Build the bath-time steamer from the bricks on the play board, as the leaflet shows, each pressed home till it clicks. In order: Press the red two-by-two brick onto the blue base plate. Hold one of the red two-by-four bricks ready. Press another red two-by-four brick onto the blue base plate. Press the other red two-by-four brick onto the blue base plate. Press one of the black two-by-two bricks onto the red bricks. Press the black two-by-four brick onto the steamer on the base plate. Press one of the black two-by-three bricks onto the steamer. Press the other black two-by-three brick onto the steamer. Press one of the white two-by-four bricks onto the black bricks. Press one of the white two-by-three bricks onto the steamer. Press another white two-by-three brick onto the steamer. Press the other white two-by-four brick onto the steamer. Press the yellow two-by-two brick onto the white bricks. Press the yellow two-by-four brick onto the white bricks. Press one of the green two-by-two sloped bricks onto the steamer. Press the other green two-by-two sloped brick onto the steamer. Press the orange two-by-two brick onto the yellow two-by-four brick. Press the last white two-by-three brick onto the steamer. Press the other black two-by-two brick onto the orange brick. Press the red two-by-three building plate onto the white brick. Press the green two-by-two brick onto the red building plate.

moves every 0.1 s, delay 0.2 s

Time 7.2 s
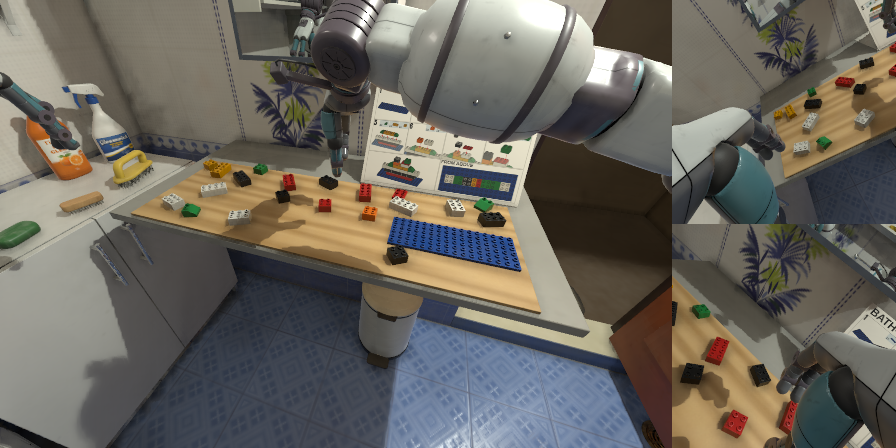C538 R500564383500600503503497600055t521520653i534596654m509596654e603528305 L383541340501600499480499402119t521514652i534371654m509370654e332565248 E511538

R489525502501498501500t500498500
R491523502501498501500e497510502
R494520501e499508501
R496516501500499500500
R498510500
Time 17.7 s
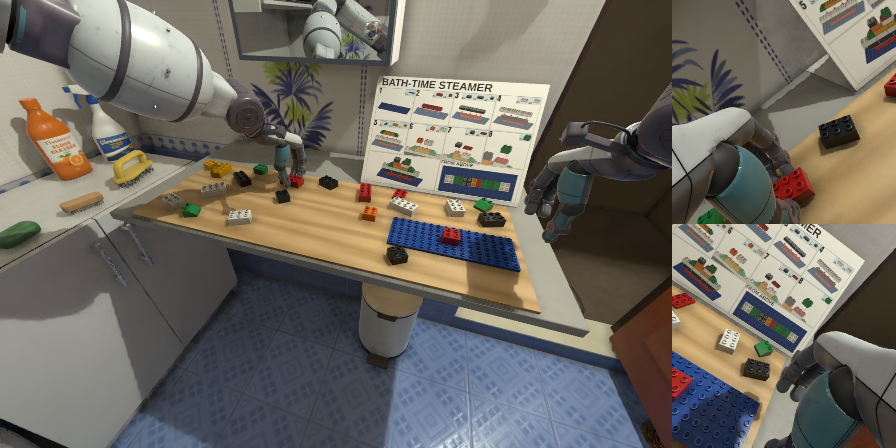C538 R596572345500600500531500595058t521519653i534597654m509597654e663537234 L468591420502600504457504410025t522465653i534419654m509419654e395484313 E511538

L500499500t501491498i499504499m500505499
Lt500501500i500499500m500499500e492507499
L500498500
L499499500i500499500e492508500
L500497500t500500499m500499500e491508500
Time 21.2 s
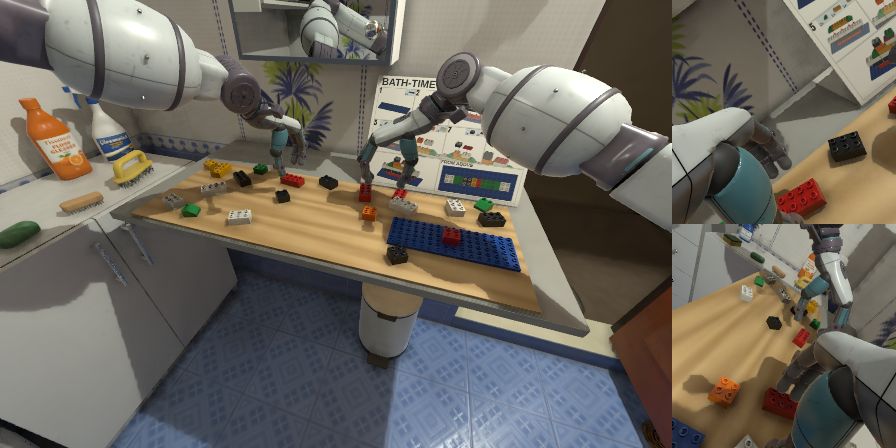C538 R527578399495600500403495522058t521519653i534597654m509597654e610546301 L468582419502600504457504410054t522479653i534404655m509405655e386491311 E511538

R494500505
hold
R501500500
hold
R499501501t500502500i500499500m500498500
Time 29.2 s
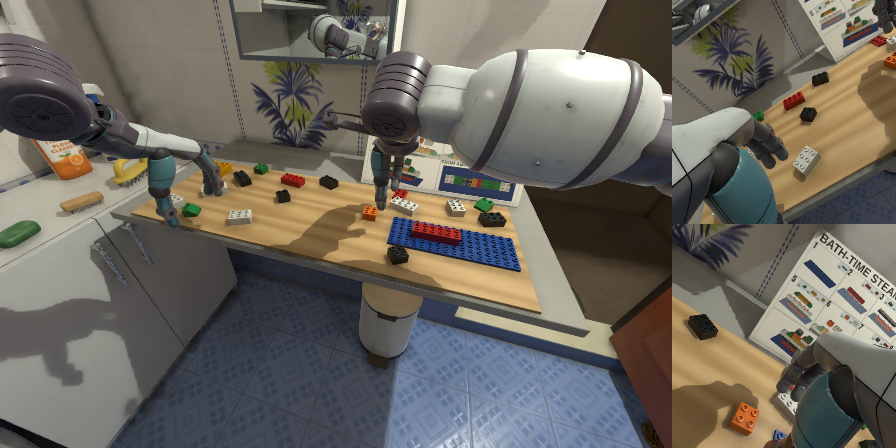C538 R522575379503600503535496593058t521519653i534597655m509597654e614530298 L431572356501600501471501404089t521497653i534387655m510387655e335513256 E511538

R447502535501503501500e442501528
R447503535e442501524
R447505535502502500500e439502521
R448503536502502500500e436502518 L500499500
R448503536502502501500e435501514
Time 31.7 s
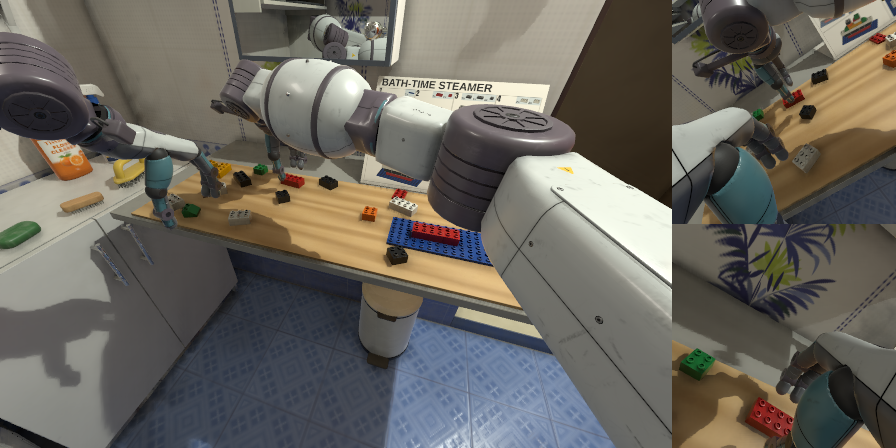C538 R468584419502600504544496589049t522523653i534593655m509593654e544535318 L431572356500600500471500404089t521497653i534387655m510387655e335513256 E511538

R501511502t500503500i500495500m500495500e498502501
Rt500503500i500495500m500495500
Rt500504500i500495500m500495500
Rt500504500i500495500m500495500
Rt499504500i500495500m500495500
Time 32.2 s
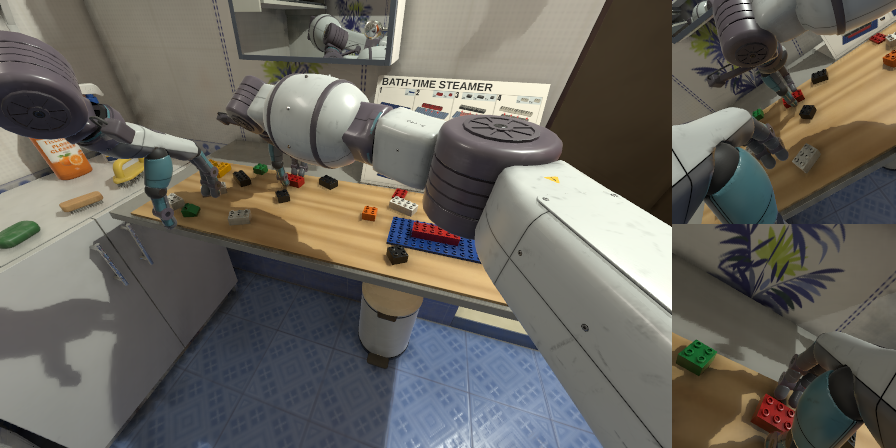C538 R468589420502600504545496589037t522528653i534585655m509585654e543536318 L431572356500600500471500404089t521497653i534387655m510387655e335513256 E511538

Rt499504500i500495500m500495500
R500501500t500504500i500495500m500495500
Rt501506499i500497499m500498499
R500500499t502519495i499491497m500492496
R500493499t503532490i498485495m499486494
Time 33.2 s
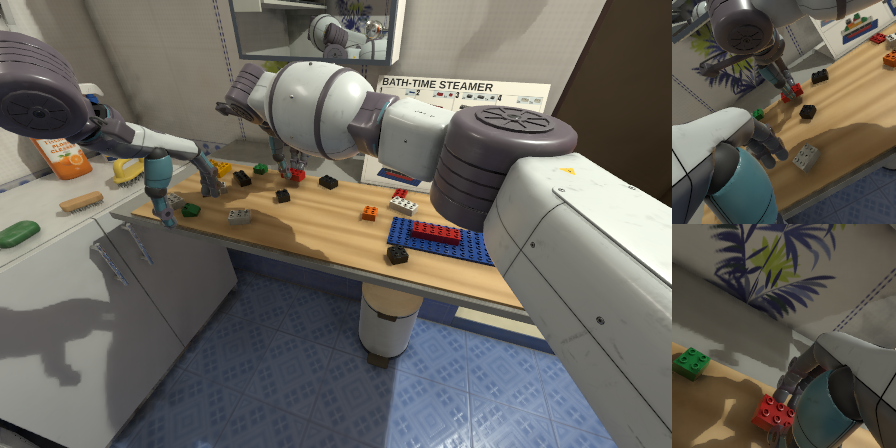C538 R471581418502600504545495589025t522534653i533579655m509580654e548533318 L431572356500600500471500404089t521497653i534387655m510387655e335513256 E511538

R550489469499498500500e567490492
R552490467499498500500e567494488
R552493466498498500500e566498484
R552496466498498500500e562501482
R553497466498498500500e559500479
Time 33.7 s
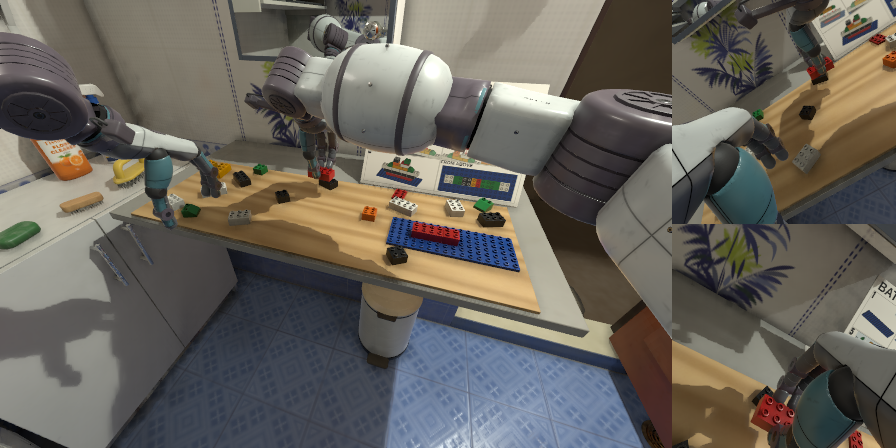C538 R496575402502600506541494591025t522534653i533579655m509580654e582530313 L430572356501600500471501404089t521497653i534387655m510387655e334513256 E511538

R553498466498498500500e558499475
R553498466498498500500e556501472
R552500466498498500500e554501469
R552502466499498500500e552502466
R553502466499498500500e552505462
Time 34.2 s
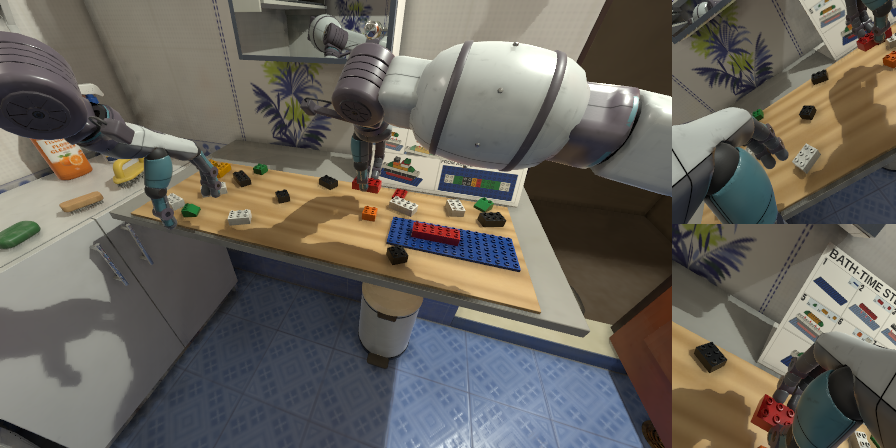C538 R524574384502600505538495592025t522534653i533579655m509580654e614530298 L430572356501600500471501404089t521497653i534387655m510387655e334513256 E511538

R553503465498498500500e551504458
R553503466498498500500e547503456
R552503466499498500500e544503453
R552504466499498500500e542505450
R550506467499498500500e538507449
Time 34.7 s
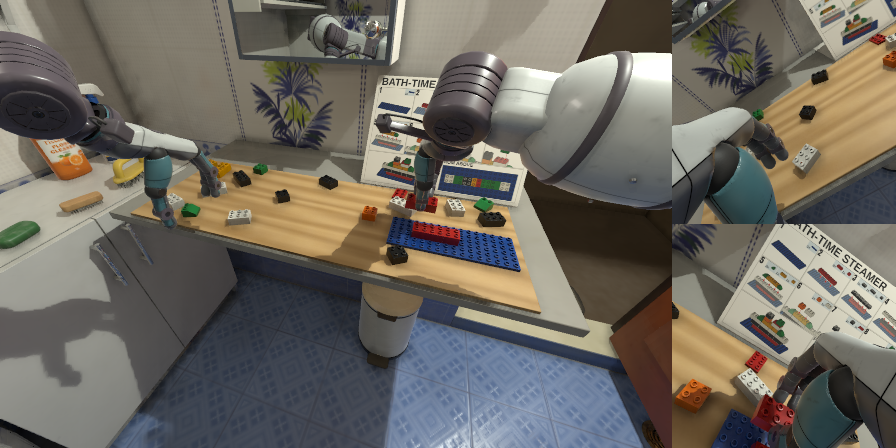C538 R552575366501600505534495594025t522534653i533579655m509580654e640532275 L431572356501600500471501404089t521497653i534387655m510387655e334513256 E511538

R545507470499498500500e533508451
R533508479e523506463
R521509487499499500500e512503477
R509505495e506502489
Re501502498
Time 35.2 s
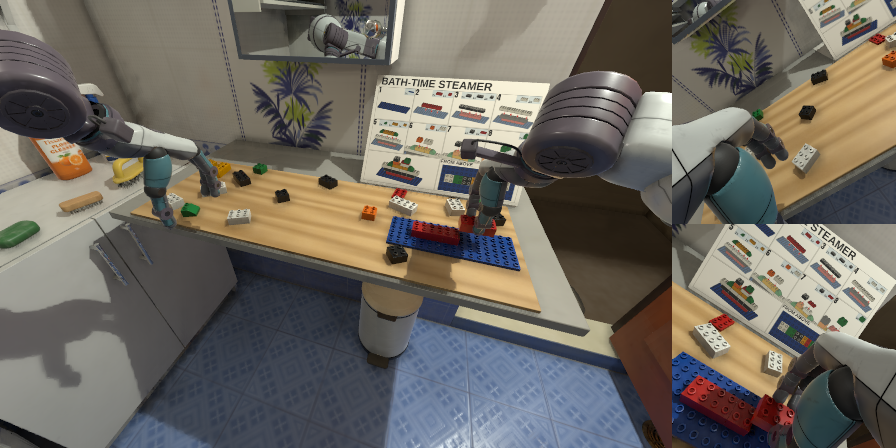C538 R572579352501600505531495595025t522534653i533579655m509580654e655535253 L430572356500600500471501404089t521497653i534387655m510387655e334513256 E511538

R500501500
hold
R500501500
R500505501
R499510501
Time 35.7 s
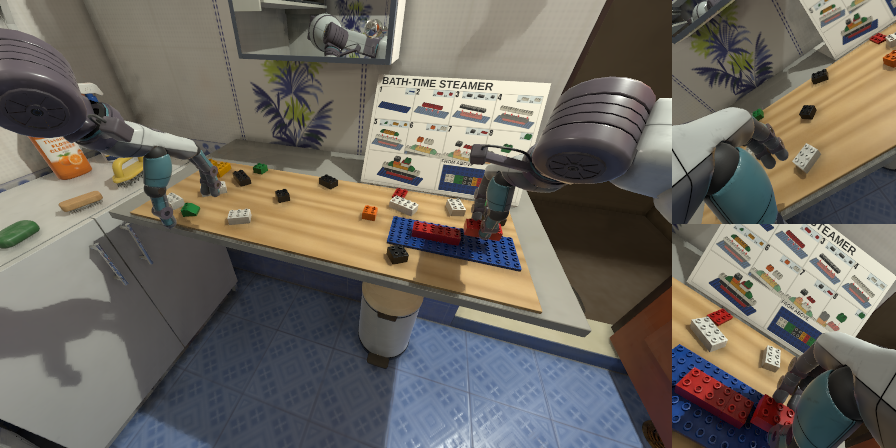C538 R573579352501600504531496595025t522534653i533579655m509580654e656536252 L430571356500600500471500404089t521497653i534387655m510387655e334513256 E511538

R499513501501500500500
R499513501
R499511500
R499507500
R499504499
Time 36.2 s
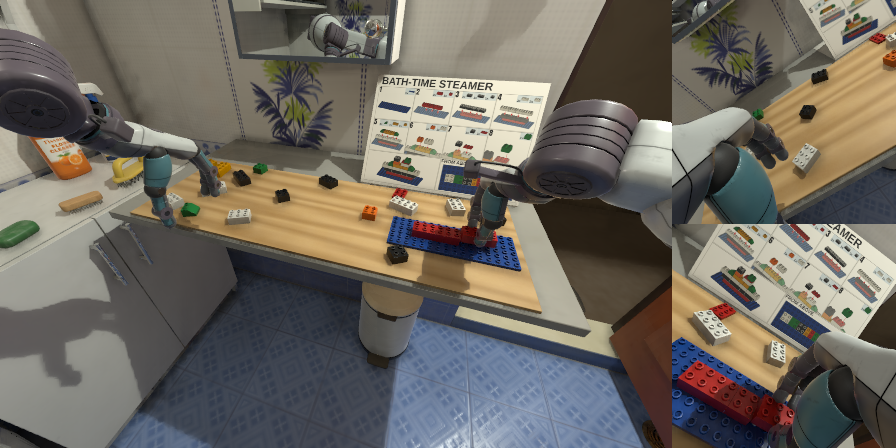C538 R573585352501600505531495595025t522534653i533579655m509580654e656539252 L430571356500600500471500404089t521497653i534387655m510387655e334513256 E511538

R499502499
R499502498
R499502498
R500505499e499498500
R500509501
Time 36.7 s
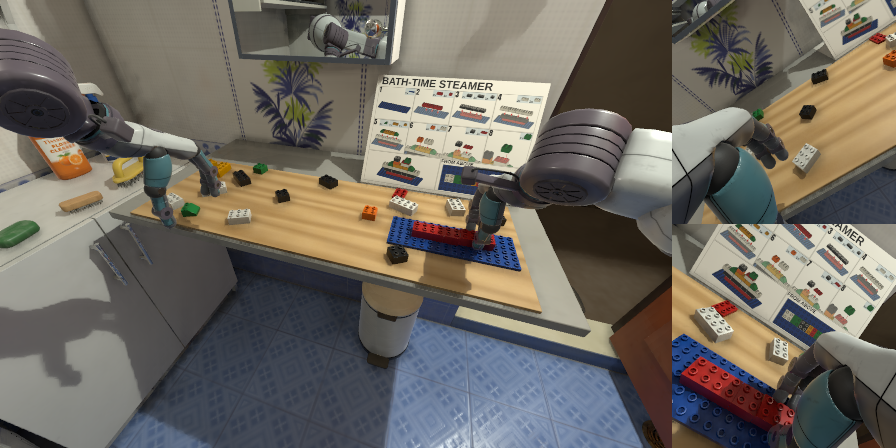C538 R573586352501600505531494595025t522534653i533579655m509580654e656539252 L430571356500600500471500404089t521497653i534387655m510387655e334513256 E511538

R500514501
R500517500
R501516500
hold
hold
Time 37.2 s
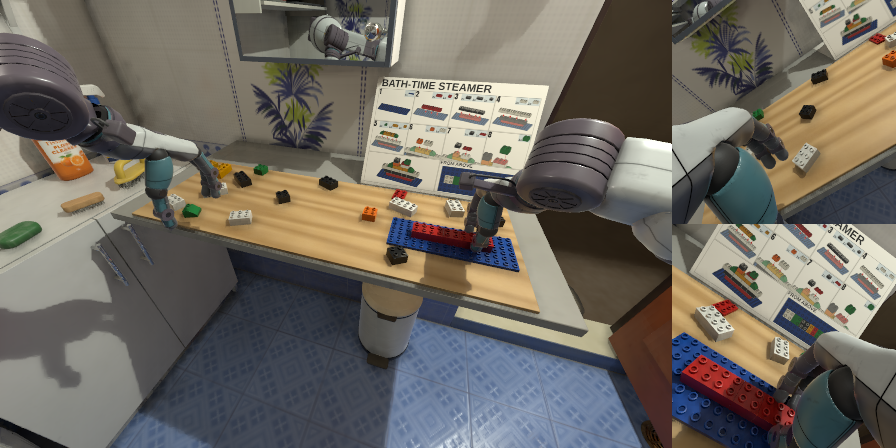C538 R573588353501600506531494595025t521534653i533579655m509580654e656540253 L431572357500600500471501404089t521497653i534387655m510387655e335513257 E511538

hold
L500500503
L498500504500499500500
L495500505
L492499506
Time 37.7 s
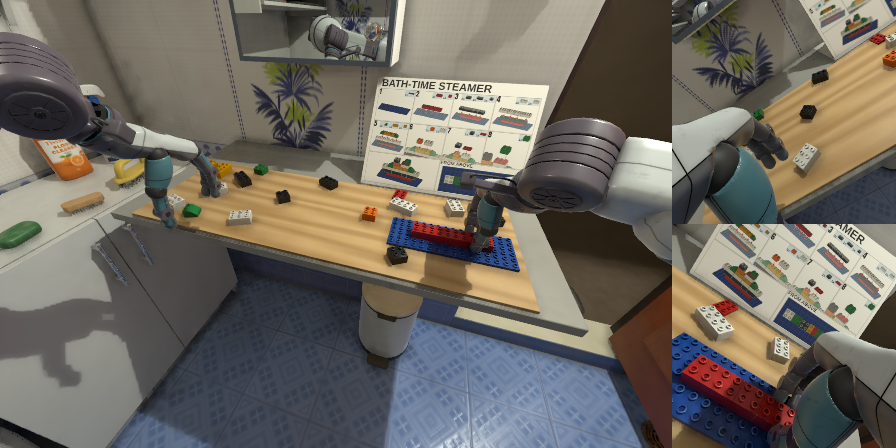C538 R573588353501600506531494595025t521534653i533579655m509580654e656540253 L430572357500600501472501404089t521497653i534387655m510387655e335513257 E511538

L490499507500499500500
L489498508500498500500
L487498509e497506495
L485498510501499500500e497507494
L483498511501498500500
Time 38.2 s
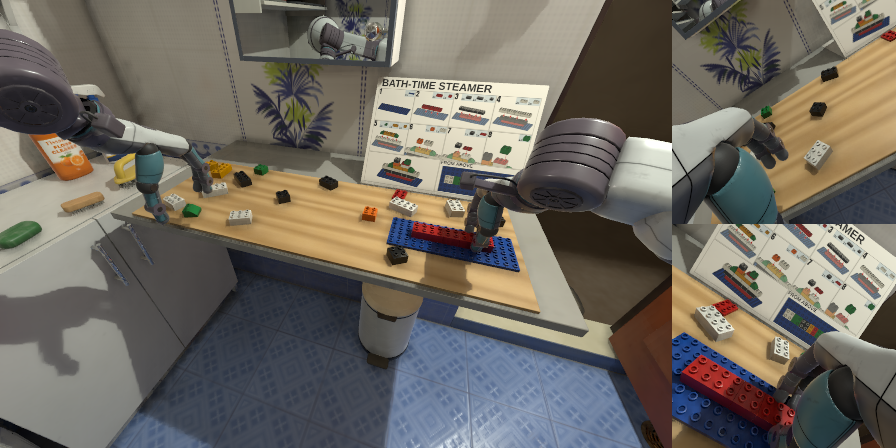C538 R573588353501600506531494595025t521534653i533579655m509580654e656540253 L424570360501600501474501404089t521497653i534387655m510387655e333517255 E511538

L481498511
L480499512500498499500e496514495
L479499512e497515496
L479499512500499499500e497515496
L478501513500499499500e498517498
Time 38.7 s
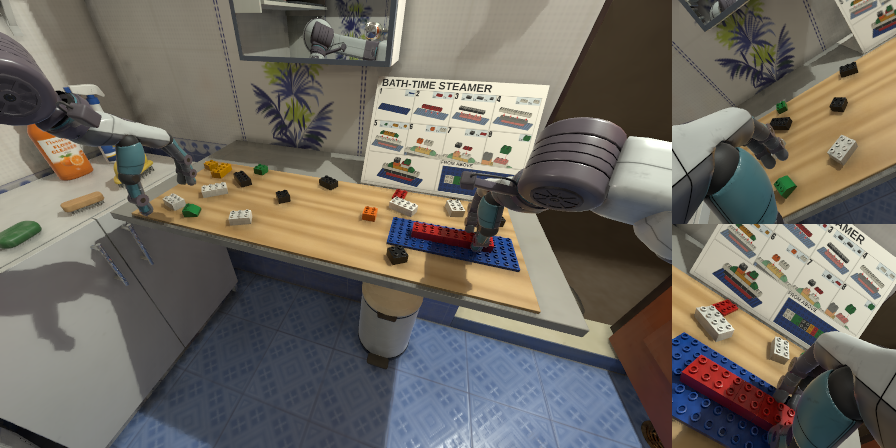C538 R573588353501600506531494595025t521534653i533579655m509580654e656540253 L414569365502600502476503403089t521497653i534387655m510387655e331525252 E511538

L478501514e497518497
L478503513500499499500e499520500
L479504514e499521500
L480505514500500499500e500521503
Re500506500 L482507514499501498500e501522504
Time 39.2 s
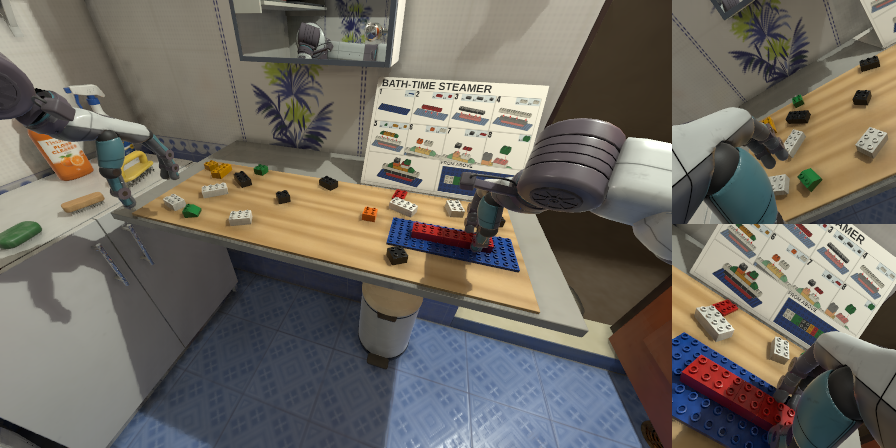C538 R573588353501600506531494595025t521534653i533579655m509580654e656540253 L402569371505600503478504403089t521497653i534387655m510387655e330536251 E511538

L484506515499501498500e502521506
L486507515499502499500e503523508
L489508516499503499500e504523510
L492509517499503498500e505523511
L494509518499504498500e507523515
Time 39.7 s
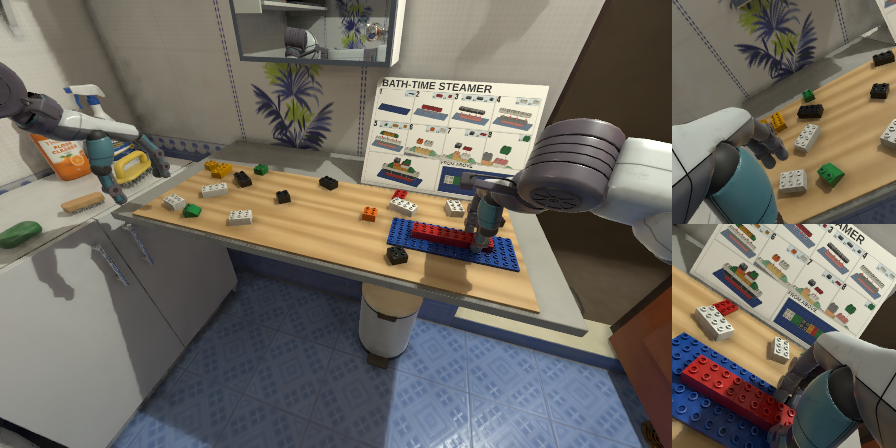C538 R573588353501600506531494595025t521534653i533579655m509580654e656541253 L393573378509600501475503403089t521497653i534387655m510387655e331548255 E511538

L497509518500505499500e508521516
L500509519500505499500e509518518
L503508520499505499500e510516519
L506507520499506499500e512516522
L509506521500507499500e512514521
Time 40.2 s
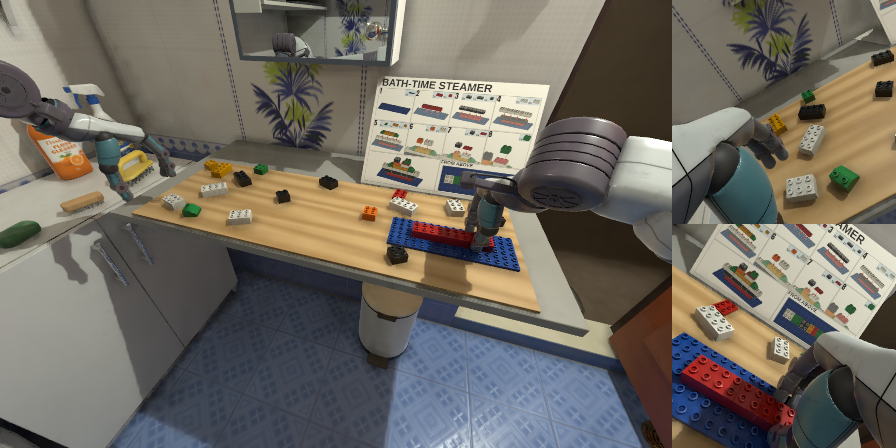C538 R573588353501600506531494595025t521534653i533579655m509580654e656540253 L392576387512599499466503406089t521497653i534387655m510387655e336559264 E511538

L511506521500508499500e513512522
L513503521501508500500e514509524
L515502521501508500500e515507525
L517500521501508500500e516505526
L519499521501508500500e516503525
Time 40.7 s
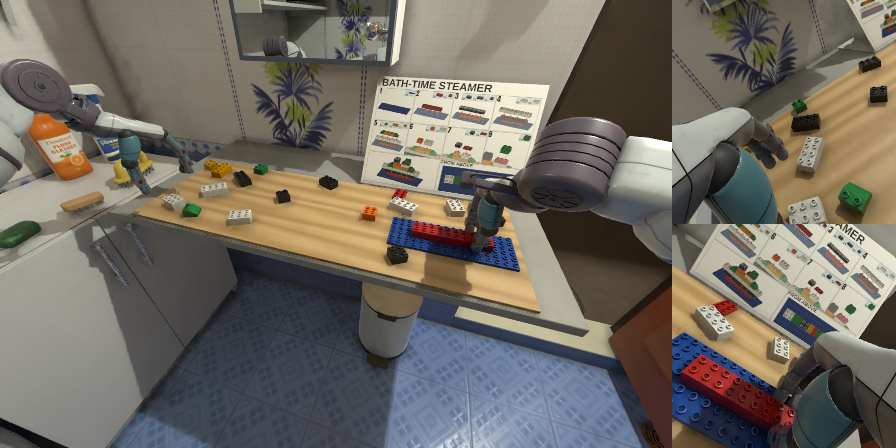C538 R573588353501600506531494595025t521534653i533579655m509580654e656540253 L398578397513599497453504412089t521497653i534387655m510387655e344565277 E511538

L520497520501508501500e516500525
L520495519501508501500e516498524
L520494519501508501500e517497524
L520494518502508502500e516495522
L520492517502508502500e516493522
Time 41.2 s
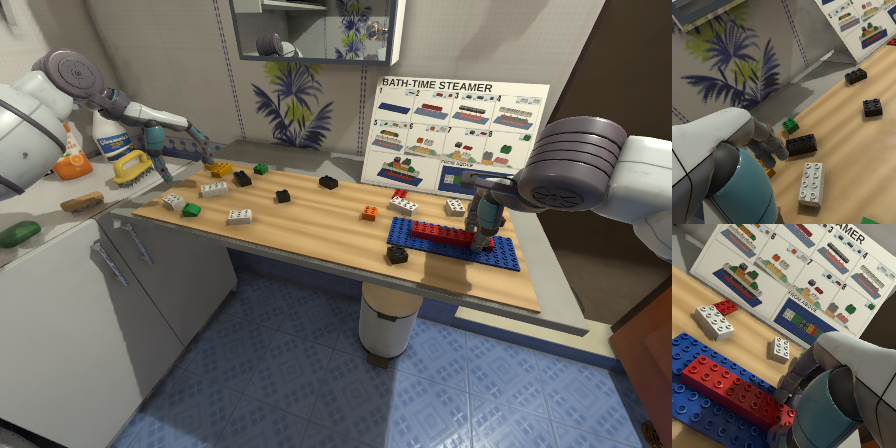C538 R573587353501600506531494595025t521534653i533579655m509580654e656540253 L408575407512599497439505421089t521497653i534387655m510387655e353565291 E511538

L520491515502508502500e515492520
L520491514502507502500e515493519
L518490514502507502500e514491517
L517490513502507502500e513490516
L516490512502506502500e512490514
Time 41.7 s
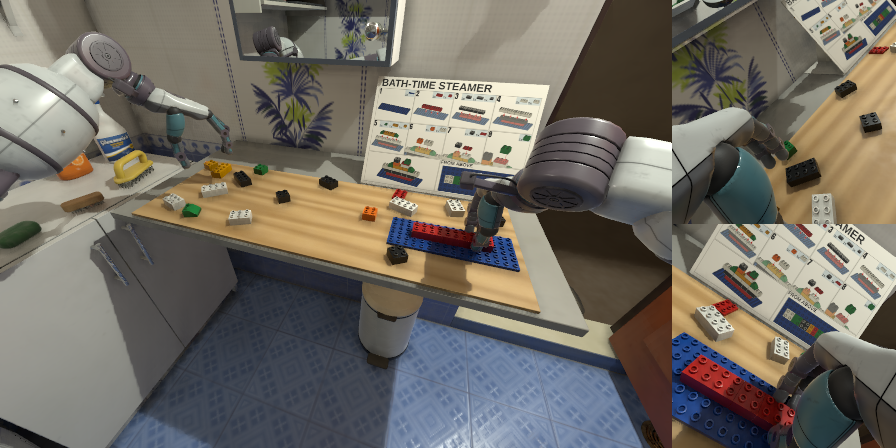C538 R573588353501600506531494595025t521534653i533579655m509580654e656540253 L418570415508600499428505431089t521497653i534387655m510387655e361561302 E511538

L515491510501505502500e512492513
L513492509501504502500e510492511
L512492508501504501500e509493509
L511493508501504501500e508492508
L509494507501503501500
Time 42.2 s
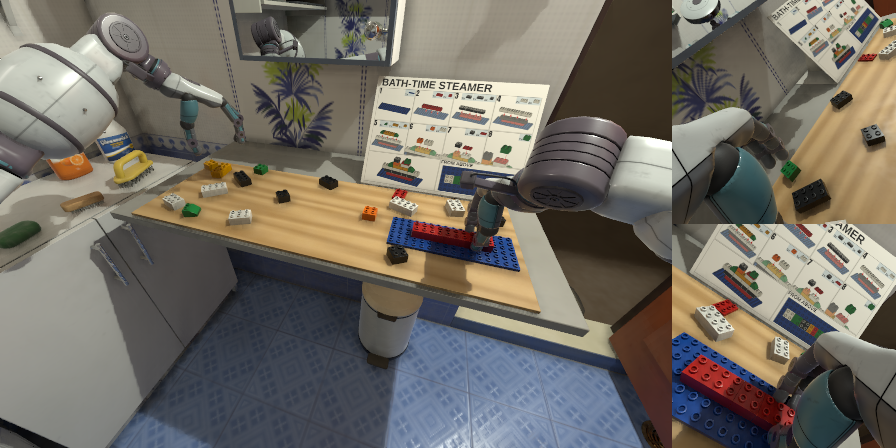C538 R573587353501600506531494595025t521534653i533579655m509580654e656540253 L425564419505600501422505438089t521497653i534387655m510387655e367556309 E511538

L507496505501502501500
L505498504501502501500
L504499504
hold
hold
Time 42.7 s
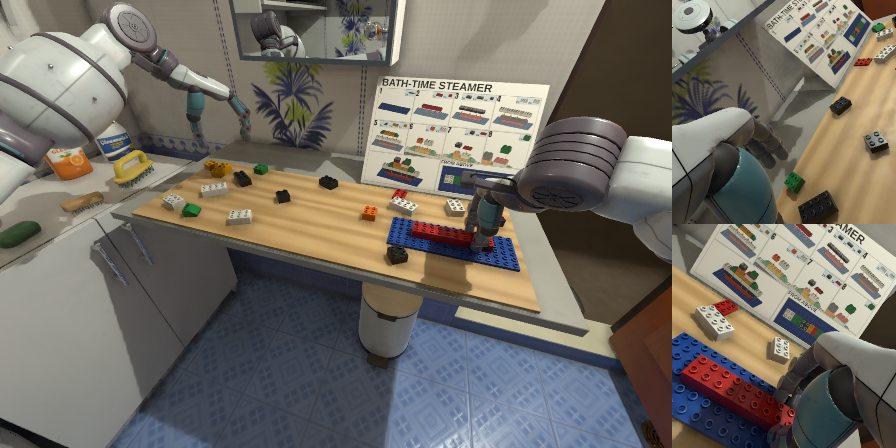C538 R573587353501600506531494595025t521534653i533579655m509580654e656540253 L428561421504600503419505441089t521497653i534387655m510387655e370554312 E511538

hold
hold
L501501502
L501502503
L502503504
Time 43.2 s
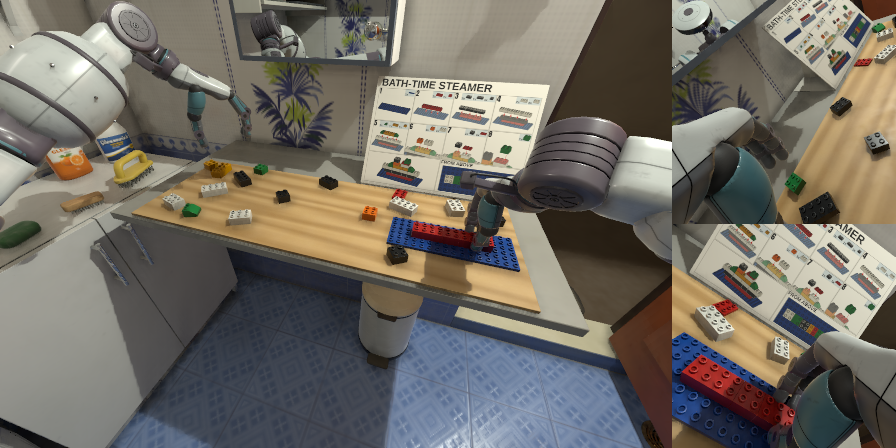C538 R573587353501600506531494595025t521534653i533579655m509580654e656540253 L429561421504600503419505441089t521497653i534387655m510387655e370554312 E511538

hold
hold
hold
R500508501t502523493i499488496m499489496
R500502501t500505499i500497499m500497499e500496501
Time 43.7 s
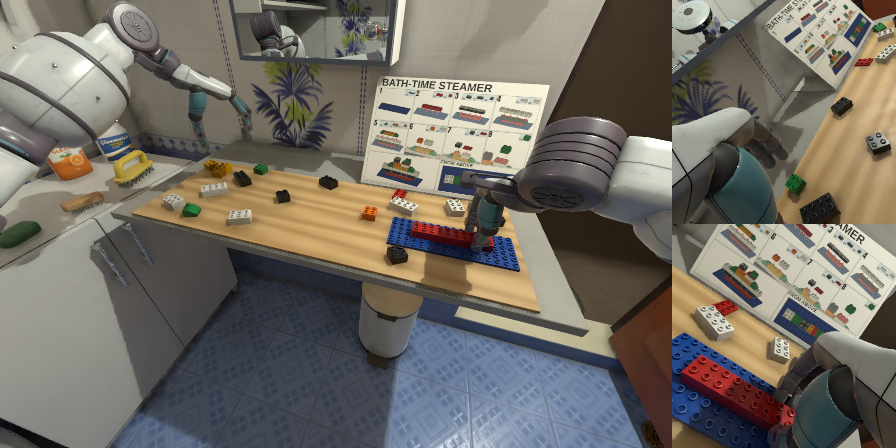C538 R573587353501600506531494595025t521534653i533579655m509580654e656540253 L429562422504600503419505441089t521497653i534387655m510387655e371554312 E511538

R500501500t500499500i500501500m500501500 Le499497500
R500500500
R500499500i500501500m500501500
R500498500t500500499i500501500m500501500
R500491500t500497500i499503500m500503500
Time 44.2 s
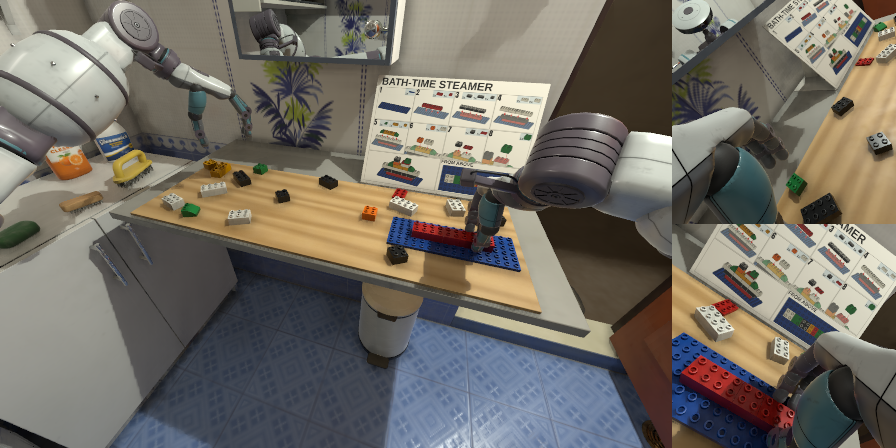C538 R573587352501600505531495595030t521531653i533581655m509582654e656539253 L429562422504600503419505441089t521497653i534387655m510387655e370553311 E511538

R499484500500501500500t500493500i500509500m500508500
R495482499500503500500t500491501i500511500m500510500
R489485498500507500500t500490500i501511499m500511500
R479489496500513500500t500493500i500508500m500508500
R470493494499519500500i500504500e475491540
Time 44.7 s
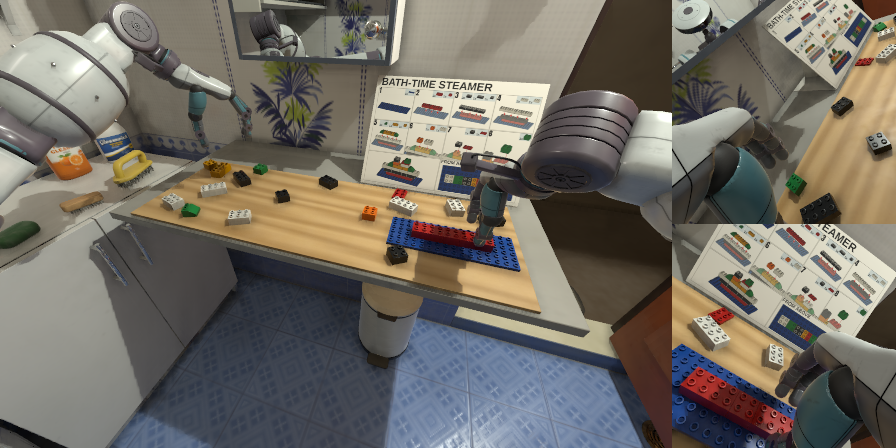C538 R569579351501600505539495592053t521521653i533594654m509594654e654536256 L429562422504600503419505441089t521497653i534387655m510387655e370553311 E511538

R463496493499523499500e467490549
R460498493499525499500e460484552
R459500492499526499500e456473550
R460501492499526499500e452465546
R460502492499525499500e449465542
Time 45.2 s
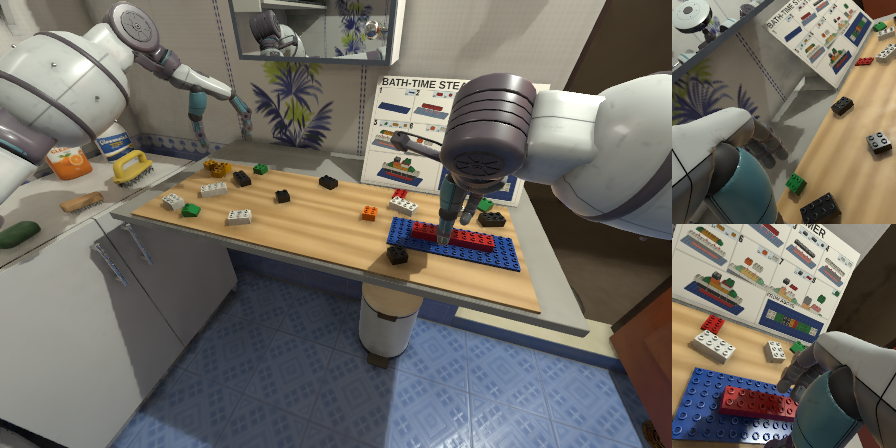C538 R552578348502600504571496570058t521519653i533597655m509597654e637528279 L429562422504600503419504441089t521497653i534387655m510387655e370553311 E511538

R461502493499525499500e447467538 Le500500500
R463503493499524499500e446467532
R466502494499522499500e450467525
R475503495499517499500e463478517
R484501497499511500500e476487510
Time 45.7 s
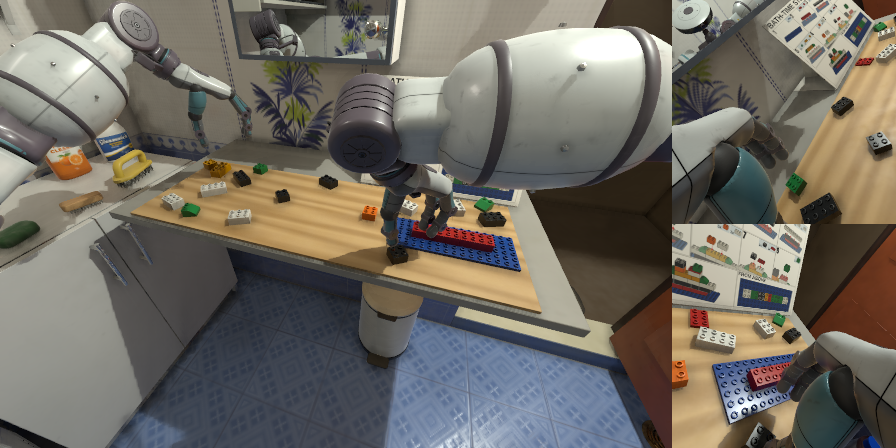C538 R532579343504600502594495533058t521519653i533597655m509597654e610511297 L429562421504600502419504441089t521497653i534387655m510387655e370553311 E511538

R493502498e490495504
hold
hold
hold
R504507501t500503500i500498500m500498500e500494498 L500508500t500497500i500501500m499502500
